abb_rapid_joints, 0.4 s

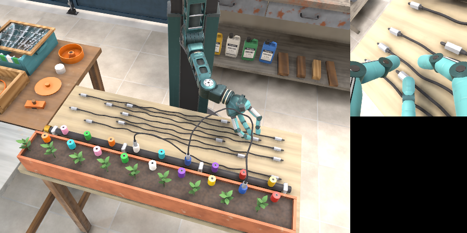R joints -12 -12 98 90 -48 60, 440 214 59, 61 50 -61, -4 -75 -65, 29, tips 0 -23 153, 20 12 153, -20 11 152. Torso joints 715. Base. Camera 1106 -78 982, -63 0 -78, 0 100 0
MoveAbsJ [-12.1,-12.3,97.8,90.3,-48.0,60.1], vmax, fine, tool0;
g_MoveTo 29.2;
Set_thumb [0.0,-22.6,152.5];
Set_index [20.1,11.6,152.5];
Set_middle [-19.7,11.4,152.4];
Set_torso [715.3];
Set_base [0.0,0.0,0.0];

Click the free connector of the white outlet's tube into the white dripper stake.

MoveAbsJ [-15.8,-4.0,86.7,101.3,-29.7,75.1], vmax, fine, tool0;
g_MoveTo 29.3;
Set_thumb [0.0,-22.4,152.7];
Set_index [19.7,12.0,152.6];
Set_middle [-19.8,11.0,152.5];
